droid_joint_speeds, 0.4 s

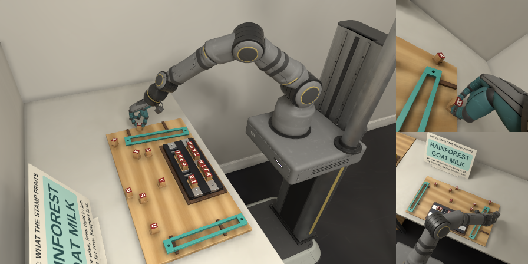R joints 6 46 -30 94 68 15 -52, 543 -259 39, 0 0 -100, 85 -53 0, 6, tips 13 25 104, 13 51 105, 6 37 60. Torso joints 581. Base. Camera 732 646 754, -34 -70 -63, -92 40 5

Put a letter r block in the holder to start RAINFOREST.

[-0.05, -0.03, -0.06, 0.01, -0.05, 0.04, 0.07, 1.00, 0.000, 0.000, 0.000, 0.000, 0.000, 0.000, 0.000, 0.001, -0.009, 0.000, 0.000, 0.000, 0.000]
